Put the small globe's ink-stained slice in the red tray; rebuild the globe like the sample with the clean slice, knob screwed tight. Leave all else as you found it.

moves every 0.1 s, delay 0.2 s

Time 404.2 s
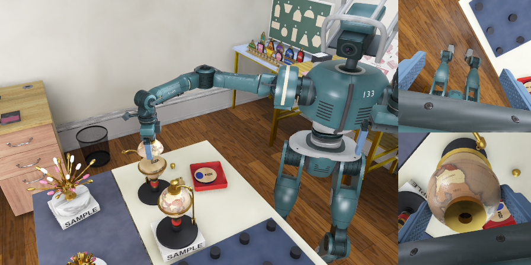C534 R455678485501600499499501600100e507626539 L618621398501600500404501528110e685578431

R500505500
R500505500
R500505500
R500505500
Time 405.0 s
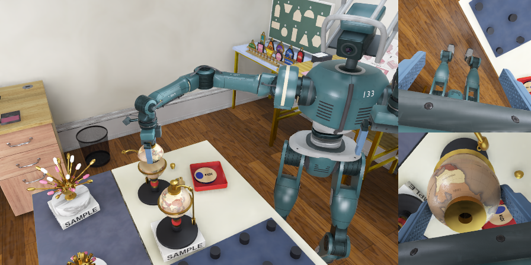C534 R455683485501600499499501600100e507626539 L618621398501600500404501528110e685578431

R500503500
hold
hold
R500500500
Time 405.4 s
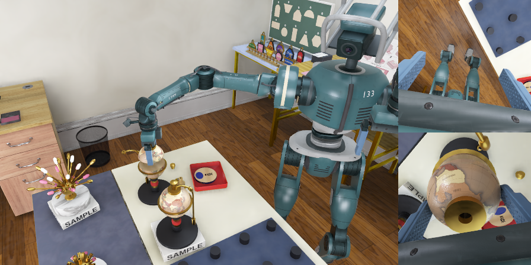C534 R455685485501600499499501600100e507626539 L618621398501600500404501528110e685578431

hold
R500501500
R500506500
R500512500
R500517500
R500518500
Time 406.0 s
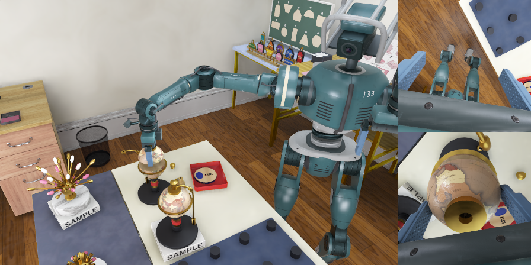C534 R455686485501600499499501600100e507626539 L619621398501600500404501528110e685578431

R500514500500500501500
R500509501500500501510
hold
R500502500
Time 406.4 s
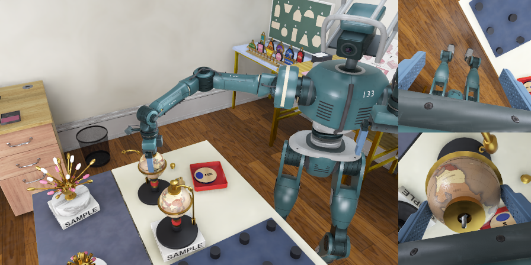C534 R455694485500600499499501600100e507627539 L618621398501600500404501528110e685578431

hold
hold
hold
R500494500
R500487500500500500494
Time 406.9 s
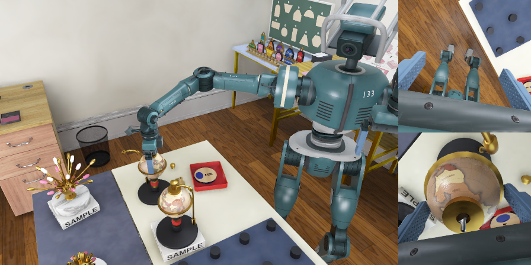C534 R455695485500600499499501600110e507627539 L618621398501600500404501528110e685578431

R500476500
R500467500500500500494
R500462500500500500494
R497462501500498499494
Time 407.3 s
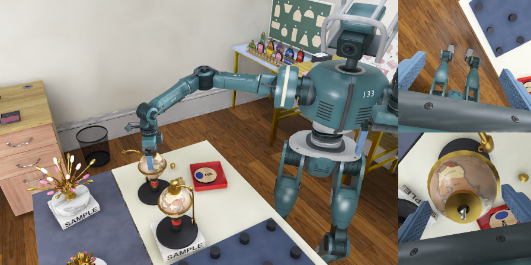C534 R455689485500600499499501600104e507626539 L618621398501600500404501528110e685578431

R486470508501488498494
R475483515502477497494
R469498520502471496494e495525466
R469510520501470496494
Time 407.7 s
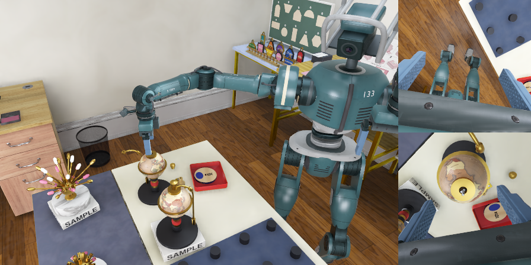C534 R453673486501600500491500600092e506628537 L619621398501600500404501528110e685578431

R479520514501478497494
R490528507501488498494
R495525504501495500494
R498517501501499501494
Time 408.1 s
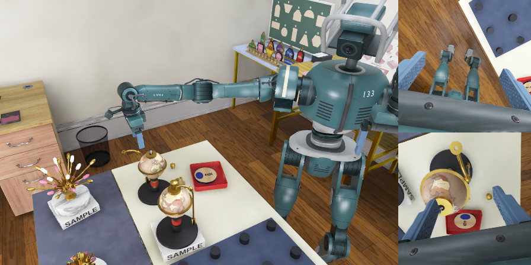C534 R441676494507600502454501589080e505635523 L618621398501600500404501528110e685578431

R499508500500500501494
R500502500500500500494
R500500501500500500494
R500500500500500500494
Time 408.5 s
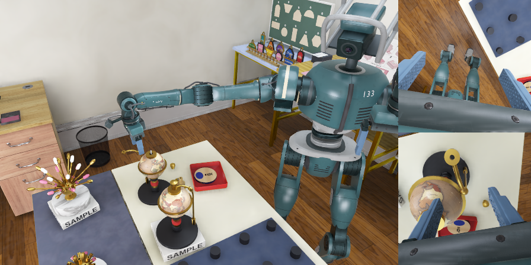C534 R440684495507600503450501587068e505637522 L619621398501600500404501528110e685578431

R500499500500500500494
R500500500500500500494
R500500500500500500494
R500500500500500500494
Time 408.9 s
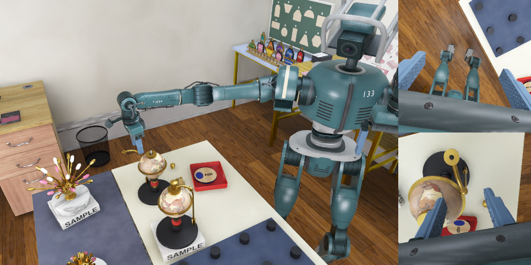C534 R440684495507600503450501587056e505637522 L619621398501600500404501528110e685578431

R500500500500500500494
R500500500500500500494
R500500500500500500494
R500500500500500500494
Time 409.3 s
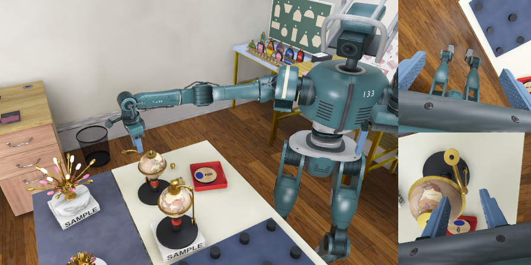C534 R440684495507600503450501587044e505637522 L618621398501600500404501528110e685578431

R500501500500500500494
R500503500500500500494
R500506500500500500494
R500511500500500501494
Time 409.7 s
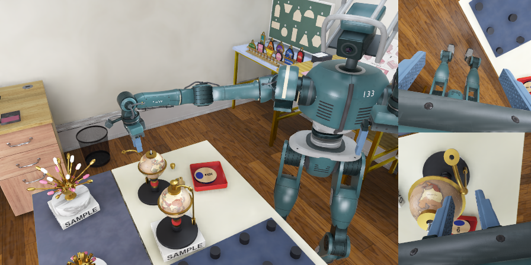C534 R440684495507600503450501587032e505637522 L619621398501600500404501528110e685578431

R500514500500499501500
R501512501
R501508500
R500504500
